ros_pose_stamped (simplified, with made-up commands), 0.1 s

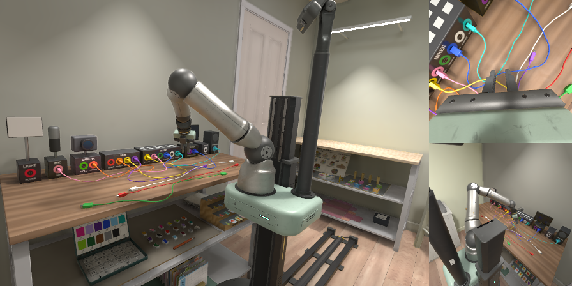R 24 -486 98, -33 -27 -91, -63 77 0, 21. Base. Camera 783 491 364, -70 -70 -17, -71 70 6
pose: {position: {x: 0.0243, y: -0.4855, z: 0.0980}, orientation: {x: 0.328, y: -0.919, z: 0.074, w: 0.204}}
gripper: {position: 0.0207}
base: {forward: 0.0000, left: 0.0000, turn_left: 0.000}

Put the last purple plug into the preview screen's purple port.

pose: {position: {x: -0.0172, y: -0.4647, z: 0.0907}, orientation: {x: 0.255, y: -0.943, z: 0.056, w: 0.208}}
gripper: {position: 0.0212}
base: {forward: 0.0001, left: 0.0000, turn_left: 0.000}
